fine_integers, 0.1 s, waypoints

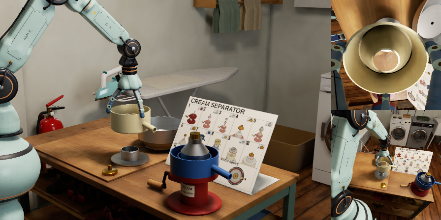R 462 -138 234, 1 1 -100, 78 -63 0, 142, tips 0 -86 144, 75 43 144, -73 42 144. Base. Camera -715 -1511 721, 68 68 -26, 71 -71 0
46170,-13836,23410,-28350,-13465,-259,14210,0,-8557,14405,7452,4280,14377,-7340,4236,14442,0,0,0

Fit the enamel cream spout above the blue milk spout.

45196,-18976,25370,-28415,-13456,-221,13994,0,-6659,14956,4537,2652,15147,-4496,2621,15186,3,29,-4
